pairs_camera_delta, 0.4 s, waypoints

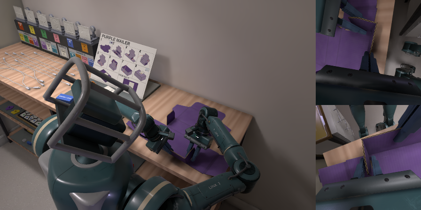R 144 227 1061, -31 90 31, -76 -43 49, 20. L 52 201 1062, 49 62 61, -57 76 -32, 2. Base. Camera 1726, 2 -79 -61

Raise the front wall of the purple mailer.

R: position x=+11 y=-37 z=-10 rotation rx=+0.2 ry=+0.4 rz=-0.4 grip=+19 | L: rotation rx=-0.2 ry=-0.2 rz=+0.2 grip=-2 | base forward=+0 left=+0 turn_left=+0.0
